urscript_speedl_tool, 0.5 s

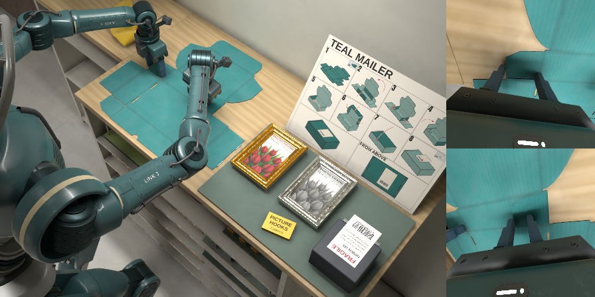R -78 1100 975, -4 97 24, 74 19 -64, 26. L -231 1110 1117, 4 100 -3, 64 -5 -77, 62. Base. Camera 1124, -1 81 58, 100 1 0

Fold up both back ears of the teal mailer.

speedl(in_tool([0.000, 0.000, 0.000, 0.00, 0.00, 0.00]), a=5) # right
rq_move(194) # right
speedl(in_tool([0.000, 0.031, -0.071, -0.19, 0.50, -0.05]), a=5) # left
rq_move(126) # left
set_base([0.000, 0.000, 0.000])
